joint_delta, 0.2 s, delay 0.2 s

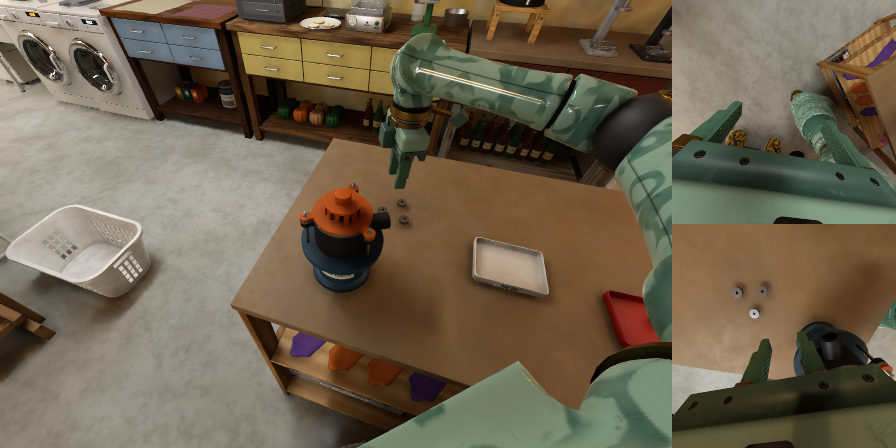R joints 86 53 -80 89 122 -113 -1, 509 -331 193, 0 1 -100, -96 28 1, 36. L joints 131 71 -106 104 154 -132 81, 404 402 358, 0 0 -100, 0 -100 0, 110. Torso joints 388. Base. Head -23 48. Camera 122 -31 573, 61 -26 -74, -39 -92 0

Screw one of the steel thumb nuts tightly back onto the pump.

R354486571365358616040500 B500500500
